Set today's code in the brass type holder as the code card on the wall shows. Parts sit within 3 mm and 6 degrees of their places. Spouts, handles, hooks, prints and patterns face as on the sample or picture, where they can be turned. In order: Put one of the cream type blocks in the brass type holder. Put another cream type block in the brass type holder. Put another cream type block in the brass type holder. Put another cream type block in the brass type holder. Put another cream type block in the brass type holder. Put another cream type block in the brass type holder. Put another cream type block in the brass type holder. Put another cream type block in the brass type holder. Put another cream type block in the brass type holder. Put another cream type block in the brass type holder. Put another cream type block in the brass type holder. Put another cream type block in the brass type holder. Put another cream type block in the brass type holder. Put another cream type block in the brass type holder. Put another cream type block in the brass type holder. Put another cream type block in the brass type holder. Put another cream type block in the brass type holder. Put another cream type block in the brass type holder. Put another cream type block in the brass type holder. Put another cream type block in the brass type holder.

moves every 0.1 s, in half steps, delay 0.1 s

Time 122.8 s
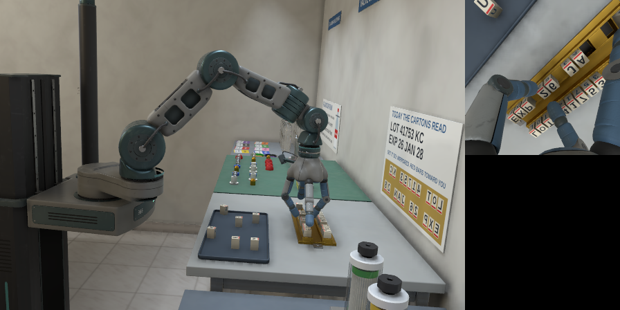C512 R553596533500600500600500492028t500477657i620500642m500523658r378500640e488501520

R388496465503512501500e410460456
R372500460503512501500i502500498
R370502461503512501500
R371502462503512501500i501500499
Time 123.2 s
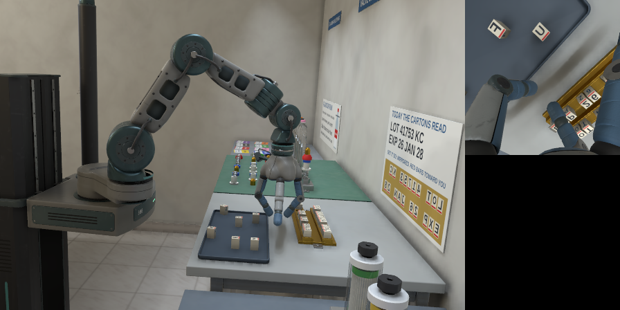C512 R531595526501600501599499485028t500477658i623500639m500523657r377500639e470493512

R372504460501512502500
R370506461501512502500
R377508462503510501500
R407510471503508501500
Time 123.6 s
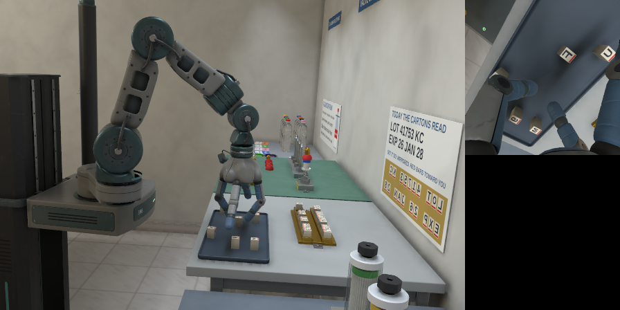C512 R504596518502600502597499477027t500477658i624500638m500523657r377500639e448486504

R439512482502506504500
R473508491
R492502497
hold
